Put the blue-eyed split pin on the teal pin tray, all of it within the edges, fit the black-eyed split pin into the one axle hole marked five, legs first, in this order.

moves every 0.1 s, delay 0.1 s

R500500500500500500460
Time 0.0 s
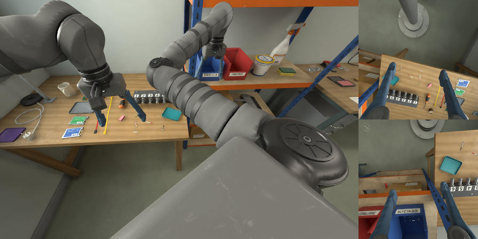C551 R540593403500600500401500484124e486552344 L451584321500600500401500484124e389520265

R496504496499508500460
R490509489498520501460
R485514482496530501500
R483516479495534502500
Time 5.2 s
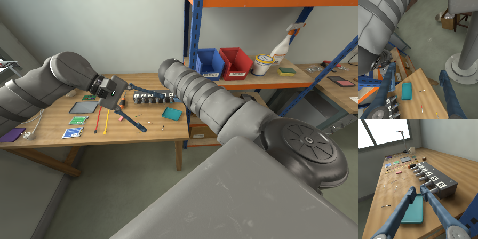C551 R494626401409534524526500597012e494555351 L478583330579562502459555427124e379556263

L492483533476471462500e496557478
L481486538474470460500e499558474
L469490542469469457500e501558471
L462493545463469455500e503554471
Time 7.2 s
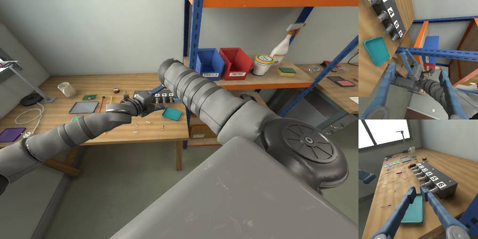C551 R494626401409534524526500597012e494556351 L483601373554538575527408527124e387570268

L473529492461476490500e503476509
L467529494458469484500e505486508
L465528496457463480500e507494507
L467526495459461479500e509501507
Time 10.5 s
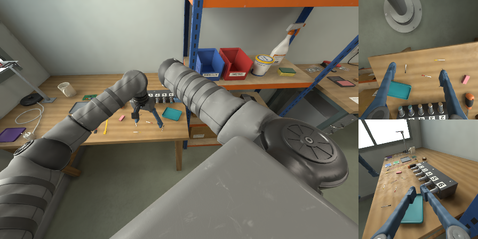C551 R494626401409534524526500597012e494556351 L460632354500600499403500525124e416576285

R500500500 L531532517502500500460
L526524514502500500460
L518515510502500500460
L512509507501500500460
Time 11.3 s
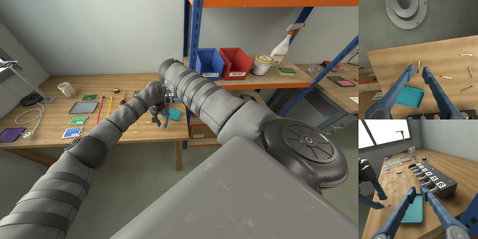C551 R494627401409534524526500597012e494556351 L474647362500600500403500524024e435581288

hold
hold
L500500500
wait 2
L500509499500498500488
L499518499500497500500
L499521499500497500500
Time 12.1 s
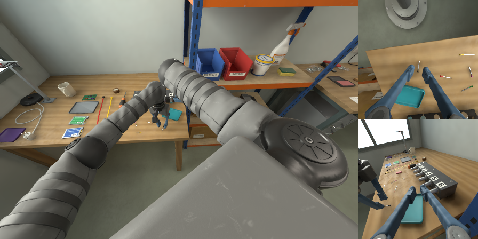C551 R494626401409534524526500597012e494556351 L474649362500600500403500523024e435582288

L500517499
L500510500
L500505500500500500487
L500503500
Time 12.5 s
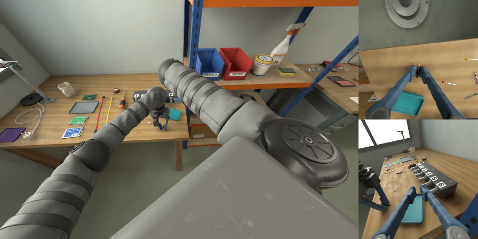C551 R494626401409534524526500597012e494556351 L474654362500600500402500521007e436584287

hold
L500502500
L500502500
hold
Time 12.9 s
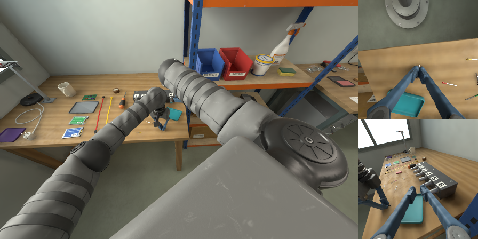C551 R494626401409534524526500597012e494556351 L474655362500600500402500521000e436584287

hold
L500502500500517500500
L500502500500535500500
L500502500500548500500
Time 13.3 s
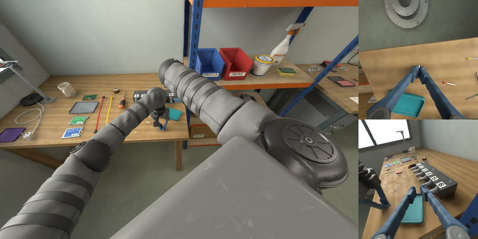C551 R494626401409534524526500597012e494556351 L474655362500600500405500532000e436585287

L501502500500551500500
L500502500500551500500
L500502500500551500500
L500502500500551500500
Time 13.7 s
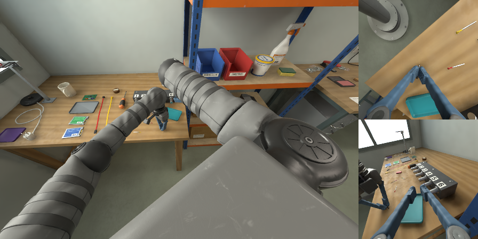C551 R494626401409534524526500597012e494556351 L474655362500600500442500581000e437585287

L500502499500549500500
L500502495500535500500
L501502489500521500500
L501502486500511500500
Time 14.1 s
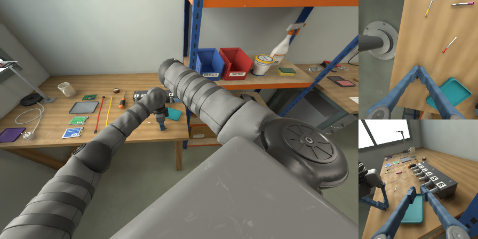C551 R494627401409534524526500597012e494556351 L474655361500600500490500600000e435587286

L500502484500510500500
L500502485500513500500
L499502484499516500500
L498502485499518500500
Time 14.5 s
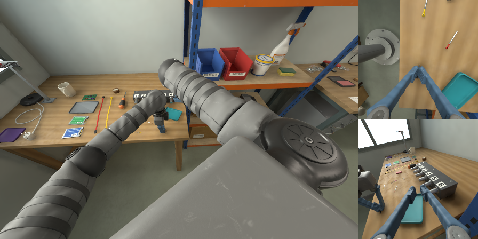C551 R494626400409534524526500597012e494556351 L475655356500600501505499600000e430590284

L497502485499517500500
L496502485499515500500
L496502485499511500500
L497502490
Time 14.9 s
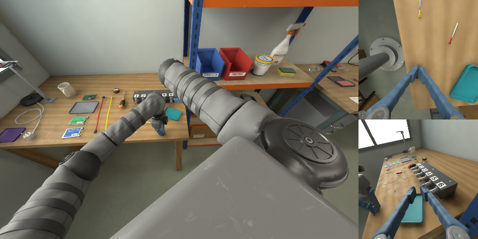C551 R494626401409534524526500597012e494556351 L474655351500600500526500597000e425592282

hold
L499502499500501500500
L500502499
hold
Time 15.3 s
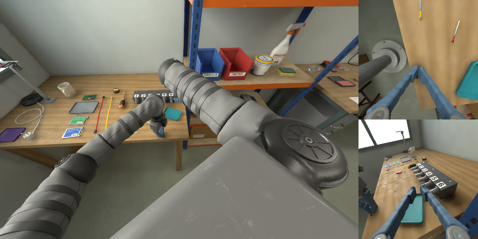C551 R494626401409534524526500597012e494556351 L473655349500600501530499596000e424592281

hold
hold
hold
hold
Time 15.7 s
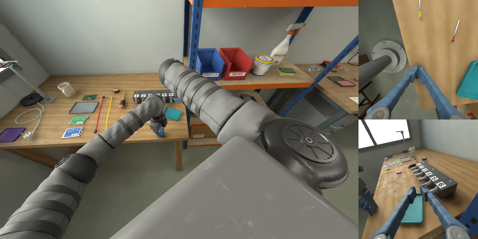C551 R494626401409534524526500597012e494556351 L473655349500600501530499595000e424592281

L498502496
L497502492
L496502490
L497502491499501500500
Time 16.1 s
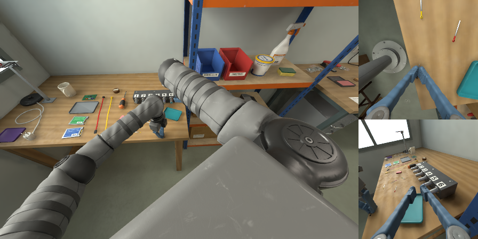C551 R494627401409534524526500597012e494556351 L473655347500600501530499595000e422593280

L498502494499513500500
L499502497499526500500
L499502499500533500500
L499502500500524500500
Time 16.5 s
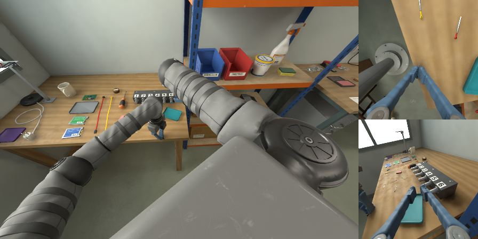C551 R494626401409534524526500597012e494556351 L472655345500600500548500588000e421594279

L499502501500512500500
hold
hold
hold
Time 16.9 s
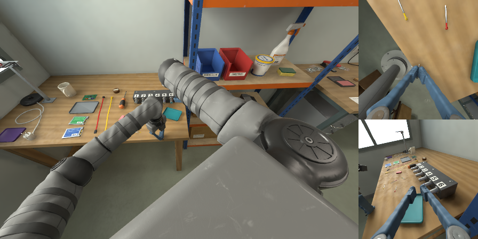C551 R494626401409534524526500597012e494556351 L472655345500600500561500579000e421594279

L500500500500500500500
hold
hold
hold
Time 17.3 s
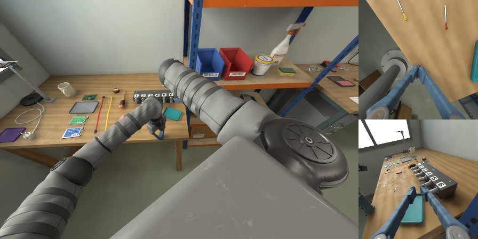C551 R494627401409534524526500597012e494556351 L472655345500600500561500579000e421594279

hold
L500501501500493500500
L500502501500490500500
L500502501500502500500
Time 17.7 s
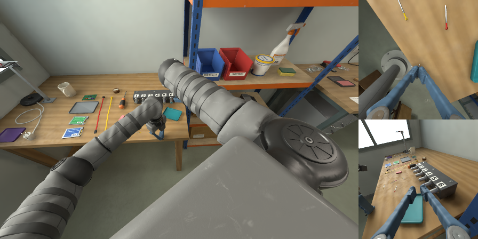C551 R494626401409534524526500597012e494556351 L472655345500600500558500581000e421594279

L500502501500520500500
L500502501500533500500
L500502501500538500500
L500502500500539500500
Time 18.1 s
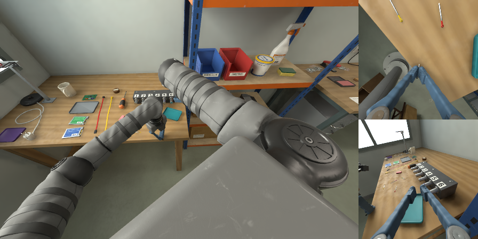C551 R494626401409534524526500597012e494556351 L472655345500600500576500565000e422594279

L500502500500539500500
L500502500500539500500
L500502500500537500500
L500502500500526500500
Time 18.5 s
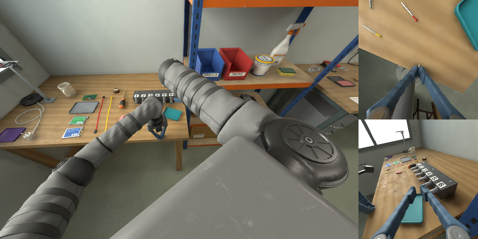C551 R494626401409534524526500597012e494556351 L472655346500600500597500523000e422595279

hold
L500502500500504500500
hold
hold
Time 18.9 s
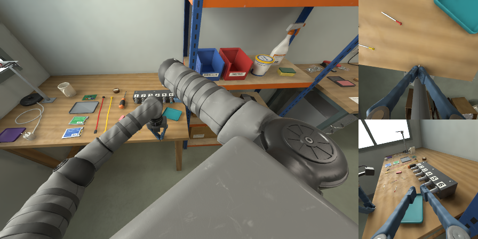C551 R494626401409534524526500597012e494556351 L472655346500600500600500506000e422595279

hold
L500502500500499500510
L500502500500499500506
hold
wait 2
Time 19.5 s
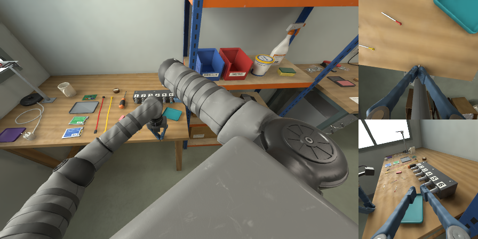C551 R494626401409534524526500597012e494556351 L472655346500600500600500506007e422595279

hold
L498501499
L498494499
L498490499507500501500
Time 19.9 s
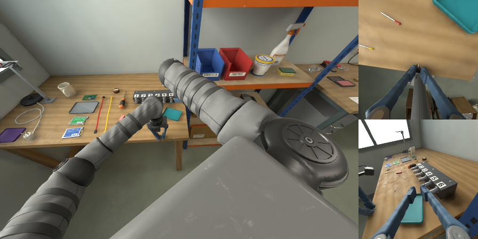C551 R494627401409534524526500597012e494556351 L472654345500600500600500506012e422595279

L499488500519500501500
L500491500528500502500e471526470
L500493499533500501500
L501493499535500501500
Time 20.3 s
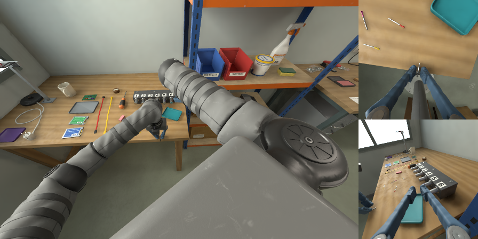C551 R494626401409534524526500597012e494556351 L472651345498598519600501506012e415598274

L501492499535500501500
L501493498535500502500
L501495497535500502500
L501498494535500502500
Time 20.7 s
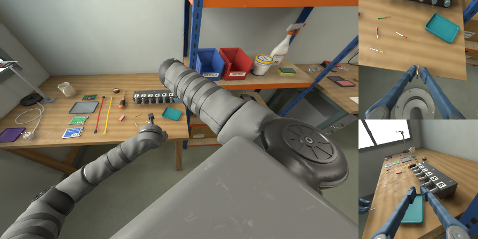C551 R494627401409534524526500597012e494556351 L472649345496579562600500506012e405611257

L501500493534500501500
L501502492529500501500
L501503494521501501500
L501502496513501501500
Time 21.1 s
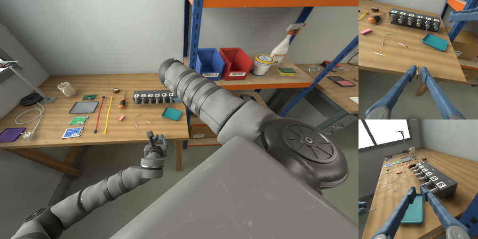C551 R494626401409534524526500597012e494556351 L472648342495550587600500506012e402618245

hold
hold
hold
hold
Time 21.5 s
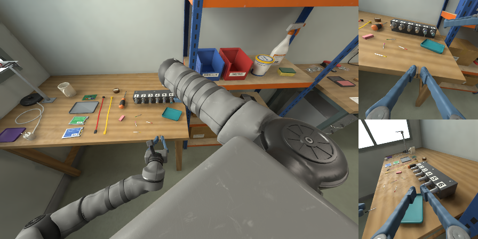C551 R494627401409534524526500597012e494556351 L472649342495543590600500505012e402618244

hold
hold
L500500500
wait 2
L500504501
L500509503
L499512504
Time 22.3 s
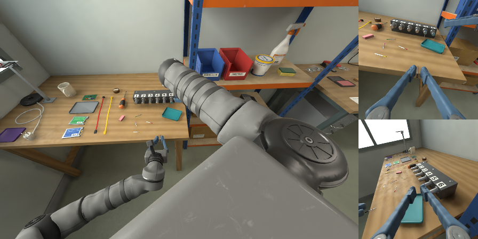C551 R494626401409534524526500597012e494556351 L472650342495543590600500506012e402618244

L500511504
L500508503
L500504501
L500501500
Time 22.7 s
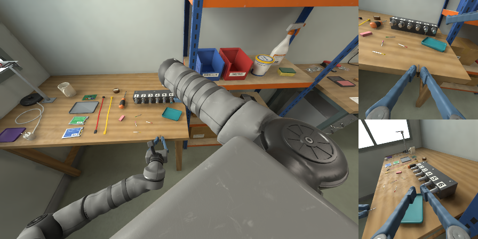C551 R494627401409534524526500597012e494556351 L472653343495542590600500506012e403619244

L500500500500500500488
L500500500
hold
hold
hold
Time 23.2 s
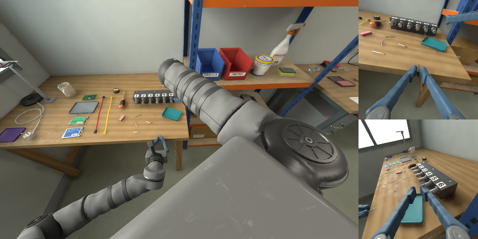C551 R494626401409534524526500597012e494556351 L472653343495542590600500506002e403619244

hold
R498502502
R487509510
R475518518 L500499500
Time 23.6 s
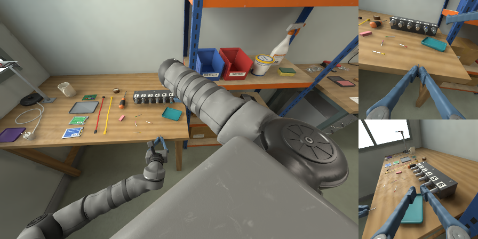C551 R493627401409534524526500597012e493558350 L472653343495542590600500506002e403619244

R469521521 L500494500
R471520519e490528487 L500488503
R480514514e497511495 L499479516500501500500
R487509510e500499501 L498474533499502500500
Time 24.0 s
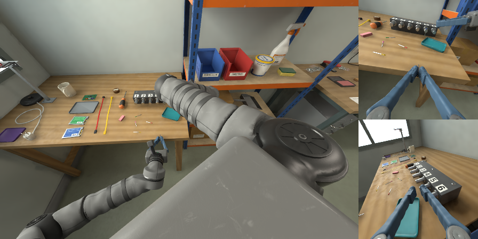C551 R484633407409534523525501597012e489568345 L472652343495543590600500506002e402618244

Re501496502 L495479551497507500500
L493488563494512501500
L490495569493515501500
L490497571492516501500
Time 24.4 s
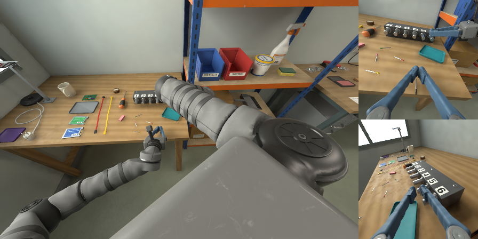C551 R481635410409534524526500597012e490568346 L470645362503546589600501496000e399603260

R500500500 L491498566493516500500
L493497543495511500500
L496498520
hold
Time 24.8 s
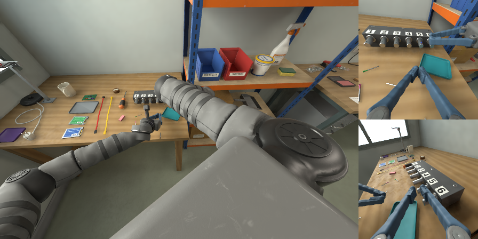C551 R481635410409534524526500597012e489567346 L468644382516553583598501480000e400588271

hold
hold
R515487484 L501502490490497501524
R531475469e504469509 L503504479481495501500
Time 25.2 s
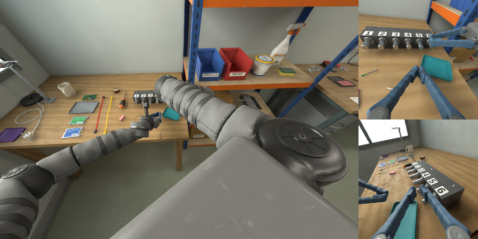C551 R481635409409534524526500597012e489567346 L467644382517554583598501480000e400587272

R544467458e516447519 L504504471474494502500
R547467455e533435527 L504506468471493502500
R547470453e547433530 L504506468470493502500
R548472452e558437528 L505505466470493502500
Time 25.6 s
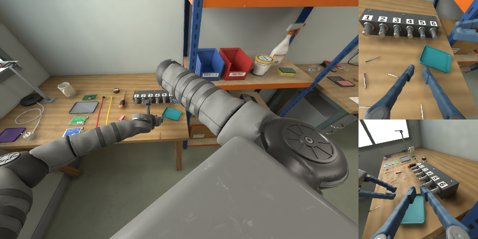C551 R497624395410535526528499596012e498547353 L469646373510576564599497488024e402574278

R549475451e565444524 L504505466470493502500
R549477451e569452519 L504504467470493502500
R550478450 L505504467470493502500
R550478451 L505502469471493502500
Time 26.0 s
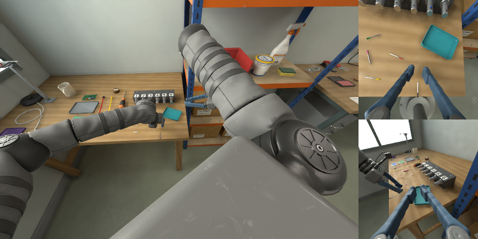C551 R514616378410534526527500596012e521529361 L470647361504594535600497498024e409565284

R546480455 L505502472475494502500
R539483462 L504501477479495502500
R529488472 L503501483485496501500
R519492481 L501501489490497501500
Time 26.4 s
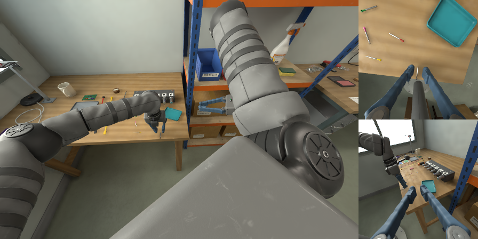C551 R528609365410534525527500596012e537522362 L471648353501600509600499505024e415563287

R510496490 L501500494
R504498496 L500500498497500500500
hold
hold
